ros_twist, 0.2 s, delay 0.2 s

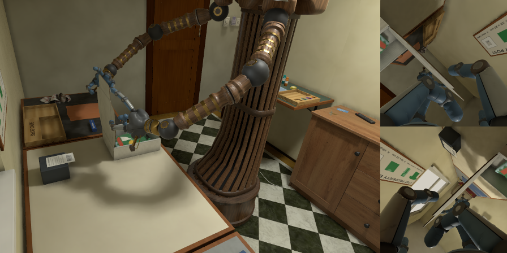R 891 -186 1025, 49 85 -17, -87 50 0, 37, tips 0 -27 177, -26 0 114, 0 30 179, -140 0 161. L 892 178 1026, 49 -85 -18, 87 50 0, 36, tips 0 27 177, -26 0 113, 0 -29 179, -139 0 161. Base. Camera 1173 1208 1568, -49 -74 -47, -86 51 9

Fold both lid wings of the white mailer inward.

right_twist: {linear: {x: -0.001, y: 0.042, z: -0.001}, angular: {x: 0.00, y: 0.00, z: 0.00}}
right_gripper: {position: 0.038}
right_thumb: {thumb_x: 0.000, thumb_y: 0.000, thumb_z: 0.000}
right_index: {index_x: 0.000, index_y: 0.000, index_z: 0.000}
right_middle: {middle_x: 0.000, middle_y: 0.000, middle_z: 0.000}
right_ring: {ring_x: 0.000, ring_y: 0.000, ring_z: 0.000}
left_twist: {linear: {x: -0.001, y: -0.040, z: 0.002}, angular: {x: 0.00, y: 0.00, z: 0.00}}
left_gripper: {position: 0.037}
left_thumb: {thumb_x: 0.000, thumb_y: 0.000, thumb_z: 0.000}
left_index: {index_x: 0.000, index_y: 0.000, index_z: 0.000}
left_middle: {middle_x: 0.000, middle_y: 0.000, middle_z: 0.000}
left_ring: {ring_x: 0.000, ring_y: 0.000, ring_z: 0.000}
cmd_vel: {linear: {x: 0.000, y: 0.000}, angular: {z: 0.00}}
